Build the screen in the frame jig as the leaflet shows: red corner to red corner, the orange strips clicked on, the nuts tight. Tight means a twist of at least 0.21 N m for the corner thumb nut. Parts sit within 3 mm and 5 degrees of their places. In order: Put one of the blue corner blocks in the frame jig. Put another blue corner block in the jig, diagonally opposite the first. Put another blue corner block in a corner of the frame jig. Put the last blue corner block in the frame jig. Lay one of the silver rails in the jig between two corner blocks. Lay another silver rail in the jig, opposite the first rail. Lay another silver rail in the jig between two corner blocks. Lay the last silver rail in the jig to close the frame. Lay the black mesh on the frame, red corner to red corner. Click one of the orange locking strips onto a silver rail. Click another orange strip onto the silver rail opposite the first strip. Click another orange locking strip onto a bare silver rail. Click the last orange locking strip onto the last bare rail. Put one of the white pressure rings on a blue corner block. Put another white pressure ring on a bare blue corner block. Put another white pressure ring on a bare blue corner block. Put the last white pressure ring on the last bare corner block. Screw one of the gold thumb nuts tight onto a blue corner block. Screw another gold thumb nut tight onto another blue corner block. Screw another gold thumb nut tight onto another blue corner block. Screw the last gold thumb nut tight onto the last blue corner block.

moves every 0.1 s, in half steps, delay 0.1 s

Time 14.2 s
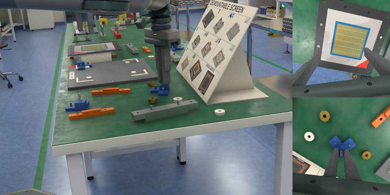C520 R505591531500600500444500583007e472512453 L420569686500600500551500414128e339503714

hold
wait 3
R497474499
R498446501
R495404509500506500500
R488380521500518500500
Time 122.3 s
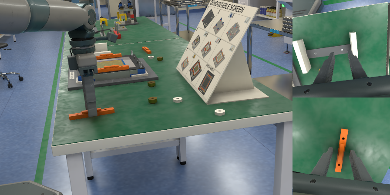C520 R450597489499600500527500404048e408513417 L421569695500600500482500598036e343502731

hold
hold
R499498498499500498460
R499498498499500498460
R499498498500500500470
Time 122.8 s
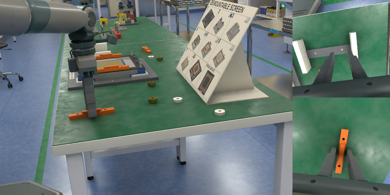C520 R450598489500600500527500404017e408513417 L420569695500600500482500598036e343502731

hold
hold
R498498501
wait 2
R497472499e503484501
R498442501
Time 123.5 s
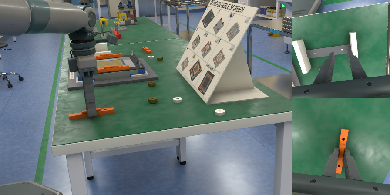C520 R450597489500600500527500404017e408513417 L420569695500600500482500598036e343502731

R497402512500494500500
R492382530500486500500
R486394570500468500500
R479424611500452500500
R476458643500438500500e616486594
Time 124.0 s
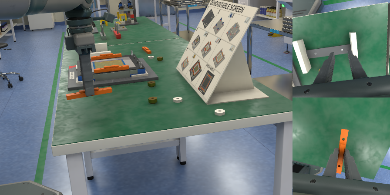C520 R449579495501600500536500407017e414507420 L420569695500600500482500598036e343502731

R473480660500432500500e627490613
R473492665500428500500
R469498666501428502500
R469498666503428501500
R470498668503428501500e603500659
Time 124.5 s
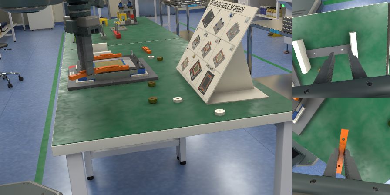C520 R445576527500600499575499434017e439506446 L421569695500600500482500598036e343502731

R470498668502426499500
R472498667502426499500
R472498667502428499500
R471498666502428499500
R471498661502430499500
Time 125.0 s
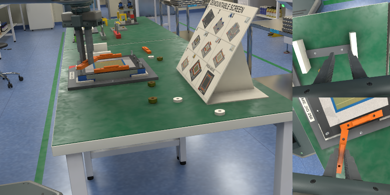C520 R440576557500600499597500474017e453506474 L420569696500600500482500598036e343502731

R473500650502434499500e524504661
R479512616503450501500e512508625
R486524575503468501500
R492524535502484499500
R496516511
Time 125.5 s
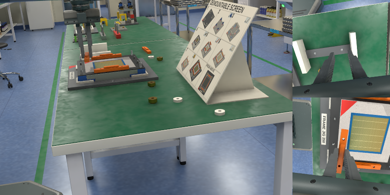C520 R435578586500600499599500515017e458508504 L420569696500600500482500598036e343502731

hold
hold
hold
R487500510
R474500521
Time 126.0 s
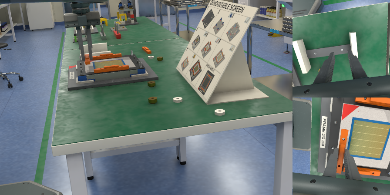C520 R435580587500600500598500517017e458508505 L420569695500600500482500598036e343502731

R462500533
R458502537
R461508534
R468516526
R481520516
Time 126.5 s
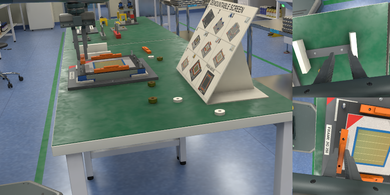C520 R429580593500600500599500517017e458509513 L420569696500600500482500598036e343502731

R488520508
R495516503
R497514499
R499514498
R498514496
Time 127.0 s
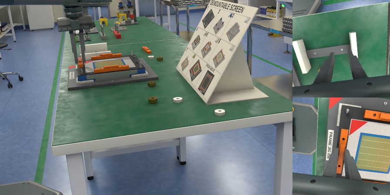C520 R426584595500600500599500517017e457513516 L420569695500600500482500598036e343502731

R498516496
R499516498
R499512498
hold
hold
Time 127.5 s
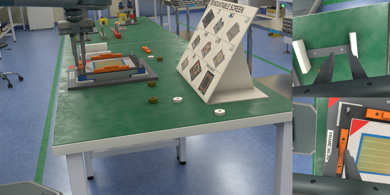C520 R426587595500600500598500517017e457514516 L420569695500600500482500598036e343502731

R499510498
R499516498
R499522498
R499526498
R499528498
R499528498
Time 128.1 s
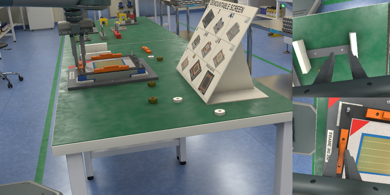C520 R426587595500600500598500517017e457514516 L420569695500600500482500598036e343502731

hold
R499526498 L502498499
R499520498
R499512498
R499504498
R499500498
R499496498
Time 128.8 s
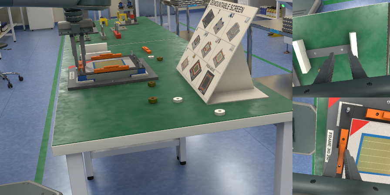C520 R426587595500600500598500517017e457514516 L421569695500600500482500598036e343502731

R499492498
hold
hold
hold
hold
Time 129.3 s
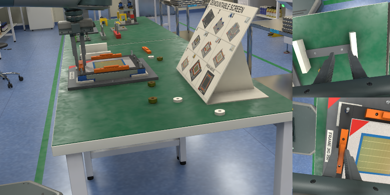C520 R427587595500600500599500517017e457514516 L421569696500600500482500598036e343502731

R497498499
R497502499500500500520
hold
R498502496
hold
R498496496 L504500498500504500511
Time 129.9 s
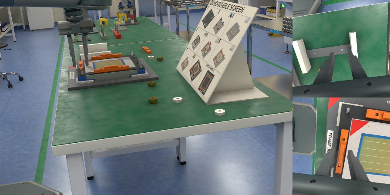C520 R426587595500600500599500517037e457514516 L421569696500600500482500598036e343502731

R498470496 L523502498500516500500
R501442488 L552504498500534500500
R513430452 L593508496500558500500
R526438409 L628510496502580499500
R537456370e499464361 L651512493502594499500
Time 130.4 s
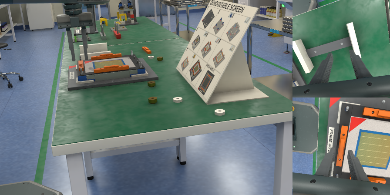C520 R428578589501600500599499517037e458509510 L433571696500600499508501600047e355502729

R542472348 L662514493502600499500e648508449
R542482339 L665514494502604499500e646504439
R542486335 L666514496501604497500
R542488335 L666514496501606497500
R544488334 L666516496501604497500
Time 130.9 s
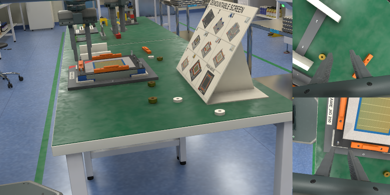C520 R437574558500600500598500517037e453505475 L466574695499600499571501570047e384503717

R544488334e423492326 L654526494501598497500
R543490332e412492334 L635538497501586497500
R544490334e402492341 L593548496503560496500
R542490335e395496355 L552554498503534496500
R542488335e390500368 L521540501
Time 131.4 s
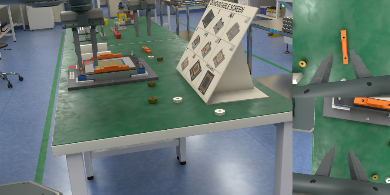C520 R447572525500600501598500517037e435504441 L490582694499600500597501524047e406507700

R543488337e389500384 L505524502
R543488337e390500397 L501508502
R545490336e393500413
R544488338e399498426
R541490346e410498438
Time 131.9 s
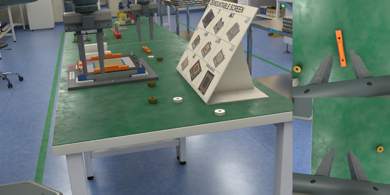C520 R456570493500600501598500517037e412503419 L491585694500600500597500522047e406509699

R534490374
R524492405
R513494443
hold
hold
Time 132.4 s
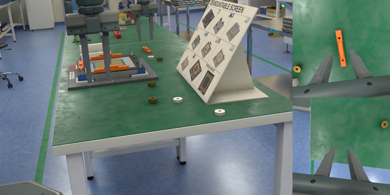C520 R461569474500600501598500517037e402503413 L491585694500600500597500523047e406509699

hold
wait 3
R499498503 L496498502
hold
hold
L496498502
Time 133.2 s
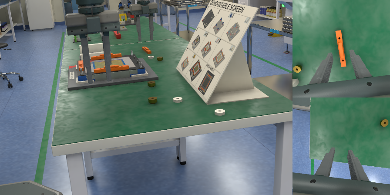C520 R461569474500600500599500517037e402503413 L491585695500600500597500523047e406509700

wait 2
L498514501
L498532501
L498550501
L496558502
L496554502
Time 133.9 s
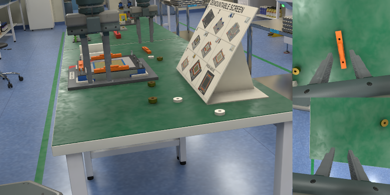C520 R461569474500600500599500517037e402503413 L491590695500600500597500523047e407512699

L496546502
L498532501
L498516501
hold
hold
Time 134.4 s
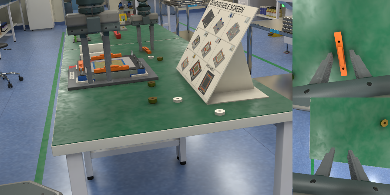C520 R461569474500600500599500517037e402503413 L491598695500600500597500523047e407516698

L496498500499500498460
L498498501499500498460
L498498501500500500467
hold
hold
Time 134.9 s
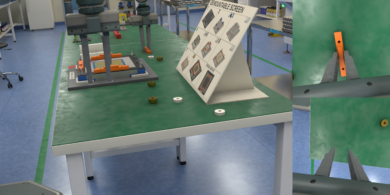C520 R461569474500600500599500517037e402503413 L491598695500600500597500522016e407516698

hold
L496474500
L497446499
L496406491
L495382476
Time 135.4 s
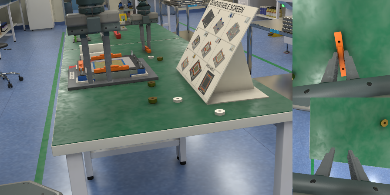C520 R461569474500600500599500517037e402503413 L491593695500600500597500523016e406512699

L493390437
L492416398
L489450364498502501500
L488476347
L487490340498504501500
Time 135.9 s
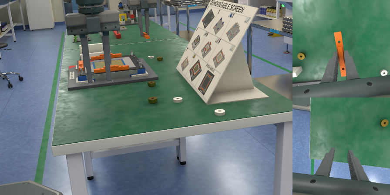C520 R461569474500600500599500517037e402503413 L490576678500600501598500522016e407505698

L487496339
L487498339
L487498339498502501500e549498440
L487498339e550498433
L487498339498504501500e552498427
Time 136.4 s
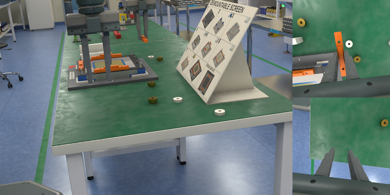C520 R461569474500600500599500517037e402503413 L488576649500600500598500521016e414505691

L486498343e551500421
L488502356
L490514392499502498500
L493526433
L495526469
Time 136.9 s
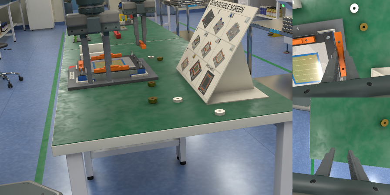C520 R461569474500600500599500517037e402503413 L486577618500600500598500519016e424505675

hold
hold
hold
hold
L490498487
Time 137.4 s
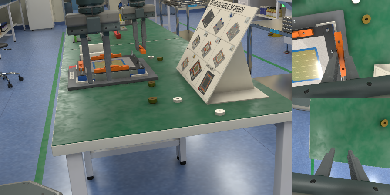C520 R461569474500600500599500517037e402503413 L486580615500600500598500519016e424506674

L483500473
L473500457
L470502450
L473508455
L479516464
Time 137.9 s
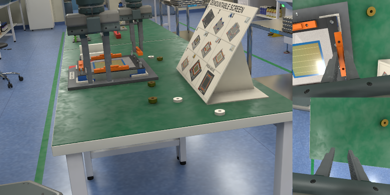C520 R461569474500600500599500517037e402503413 L482580608500600500598500518016e425506673

L485520478
L490520489
L495516498
L498514501
L498514501
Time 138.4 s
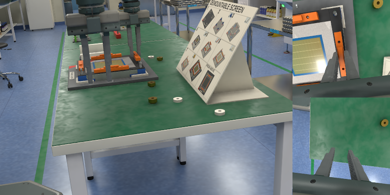C520 R461569474500600500599500517037e402503413 L480584605500600500598500518016e426509670

L498514501
L498514501
L498514501
L498510501
hold
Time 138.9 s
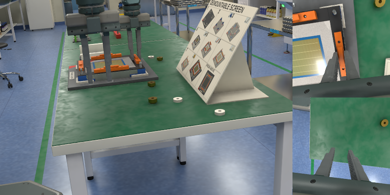C520 R461569474500600500599500517037e402503413 L481587605500600500598500519016e426511670

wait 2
L496510502
L496516502
L496520502
L496524502
L496528502
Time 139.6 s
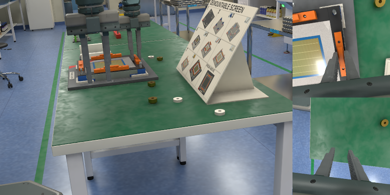C520 R461569474500600500599500517037e402503413 L481587605500600500598500519016e426511670

L496528502
hold
hold
L496518502
L496510502
L496504502
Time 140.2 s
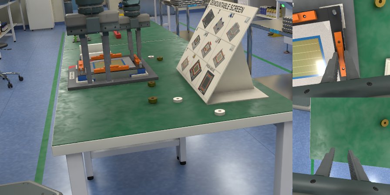C520 R461569474500600500599500517037e402503413 L481588605500600500598500518016e426511670

L496498502
L496494502
L496492502
hold
hold
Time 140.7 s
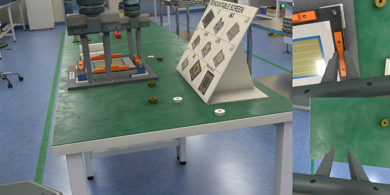C520 R461569474500600500599500517037e402503413 L481587605500600500598500518016e426511670

L498492501
hold
hold
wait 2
L498500501
L498502501500500500520
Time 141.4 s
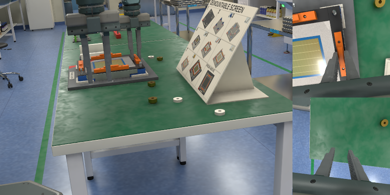C520 R461569474500600500599500517037e402503413 L481587605500600500598500518016e426510670

L496504502
hold
L496502502
L498496501
L499468503
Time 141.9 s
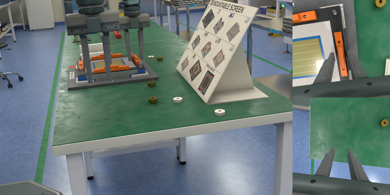C520 R461569474500600500599500517037e402503413 L481588605500600500598500519036e426511670

L501440511500498500515
L512430550500496500500
L525440596500494500500
L537464637500492500500
L545482658500492500500
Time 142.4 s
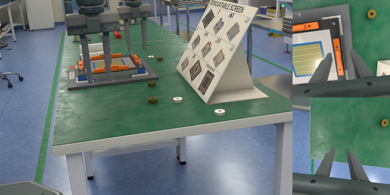C520 R461569474500600500599500517037e402503413 L484577616500600500598500521051e423505676

L549492667500492500500
L547498668500490500500
L545508662500490500500
L540520647
L527538605501494497500
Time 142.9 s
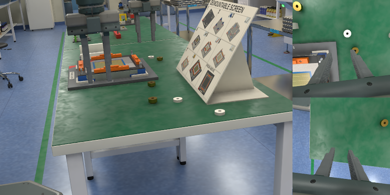C520 R461569474500600500599500517037e402503413 L493577645499600500596501527051e418505685

L515550561
L505542524
L500524509502500499500
hold
hold
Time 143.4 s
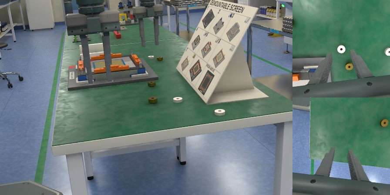C520 R461569474500600500599500517037e402503413 L496584656500600500596500529051e416510687

L498500501
hold
L498508501
L498524501
L496542502
L496556502
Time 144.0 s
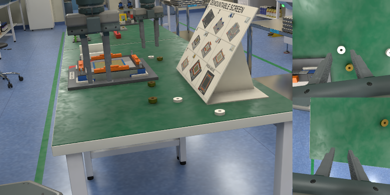C520 R461569474500600500599500517037e402503413 L496588656500600500596500528051e417511687

L497558504
L498554501
L498542501
hold
hold
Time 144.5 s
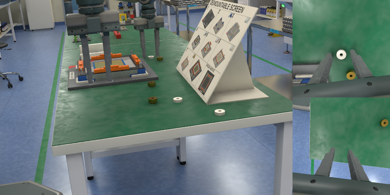C520 R461569474500600500599500517037e402503413 L496597656500600500596500528051e417516686

hold
hold
L496498502500500500460
L496498502500500500460
L496498502500500500469
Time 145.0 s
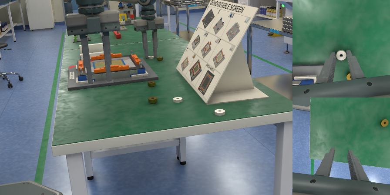C520 R461569474500600500599500517037e402503413 L496598656500600500596500528027e417517685

hold
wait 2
L498474501
L496446502e500466504
L490408498
L476384491
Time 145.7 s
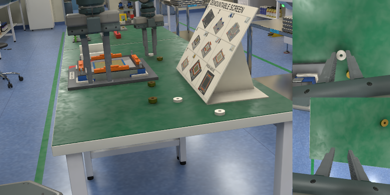C520 R461569474500600500599500517037e402504413 L496592656500600500596500528026e416513687

L441390477
L403416463
L372452452
L356476446
L348492443
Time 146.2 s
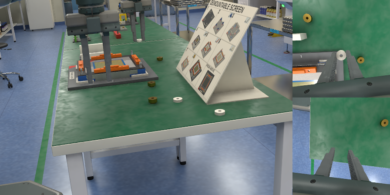C520 R461569474500600500599500517037e402504413 L478576649501600501596499528026e408504698

L346498439
L346500439
L346500439e466500531
L344500440e471498527
L346500439e480500518
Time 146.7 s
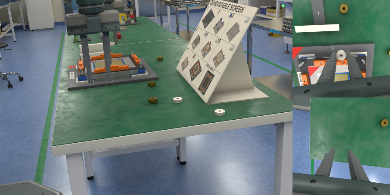C520 R461569474500600500599500517037e402503413 L448576637501600501596499528026e399504706

L349502440e490502507
L359504444e498506501
L388512457e504510498
L422520470
L457520483
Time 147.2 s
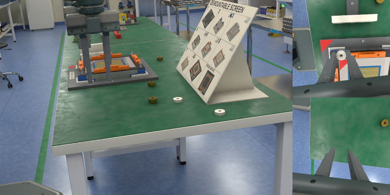C520 R461569474500600500599500517037e402503413 L424577627501600501596499528026e398504707

L479512492
hold
hold
hold
hold
L498500492
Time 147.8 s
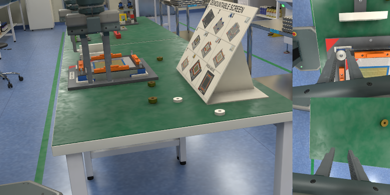C520 R461569474500600500599500517037e402504413 L421579626500600500596500528026e398506707

L500502485
L499506478
L500508480
L498510486
L499512494
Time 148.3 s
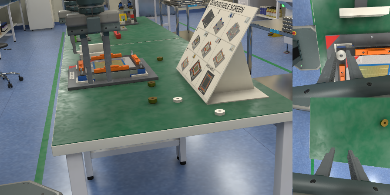C520 R461569474500600500599500517037e402504413 L421580623500600500596500528026e401506705

L499512498
L498514501
L496520502
L496524502
L498526501
